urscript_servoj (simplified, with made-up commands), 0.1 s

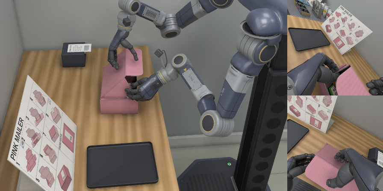R joints 28 51 -47 93 45 -106 42, 486 -113 197, -40 24 -89, 91 2 -41, 72, tips 15 3 124, 21 90 125, 4 90 125, -13 91 122, -27 91 109. L joints 19 25 -88 99 -31 -87 163, 481 -21 125, 73 -51 -46, -44 -86 27, 1, tips 15 -39 124, 21 -54 125, 4 -56 125, -13 -50 122, -27 -51 109. Torso joints 623. Base. Camera 558 1268 1080, -8 -79 -61, -99 10 1
right: servoj([0.4808, 0.8888, -0.8249, 1.6284, 0.7928, -1.8560, 0.7270])
right: rq_move(64)
right: set_thumb([0.015, 0.003, 0.124])
right: set_index([0.021, 0.090, 0.125])
right: set_middle([0.004, 0.090, 0.125])
right: set_ring([-0.013, 0.091, 0.122])
right: set_little([-0.027, 0.091, 0.109])
left: servoj([0.3350, 0.4436, -1.5378, 1.7348, -0.5488, -1.5166, 2.8434])
left: rq_move(251)
left: set_thumb([0.015, -0.039, 0.124])
left: set_index([0.021, -0.054, 0.125])
left: set_middle([0.004, -0.056, 0.125])
left: set_ring([-0.013, -0.050, 0.122])
left: set_little([-0.027, -0.051, 0.109])
set_torso([0.623])
set_base([0.000, 0.000, 0.0000])

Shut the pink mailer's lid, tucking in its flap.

right: servoj([0.5289, 0.8021, -0.8838, 1.7444, 0.6874, -1.7736, 0.7243])
right: rq_move(82)
right: set_thumb([0.015, 0.006, 0.124])
right: set_index([0.021, 0.087, 0.125])
right: set_middle([0.004, 0.087, 0.125])
right: set_ring([-0.013, 0.089, 0.122])
right: set_little([-0.028, 0.090, 0.109])
left: servoj([0.3394, 0.4430, -1.5408, 1.7362, -0.5474, -1.5103, 2.8443])
left: rq_move(255)
left: set_thumb([0.017, -0.061, 0.115])
left: set_index([0.020, -0.045, 0.121])
left: set_middle([0.004, -0.048, 0.122])
left: set_little([-0.027, -0.052, 0.109])
set_base([0.000, 0.000, -0.0001])
